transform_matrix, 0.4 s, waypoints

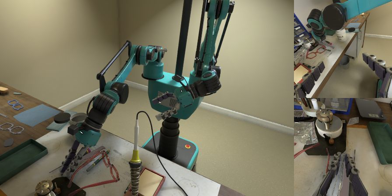R 933 -7 22, 64 -15 -75, -22 -98 0, 14. L 583 136 133, 51 -70 -50, -81 -58 0, 116. Camera 1184 438 547, -77 -44 -47, -51 86 4
right matrix: 0.734 -0.220 0.642 0.933 -0.165 -0.975 -0.146 -0.007 0.659 0.001 -0.753 0.022; gripper: 0.014
left matrix: 0.293 -0.811 0.506 0.583 -0.402 -0.584 -0.705 0.136 0.867 0.003 -0.498 0.133; gripper: 0.116

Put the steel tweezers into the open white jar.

right matrix: 0.736 -0.215 0.642 0.933 -0.164 -0.977 -0.140 -0.007 0.657 -0.002 -0.754 0.020; gripper: 0.000
left matrix: 0.293 -0.811 0.506 0.583 -0.403 -0.585 -0.704 0.136 0.867 0.003 -0.498 0.133
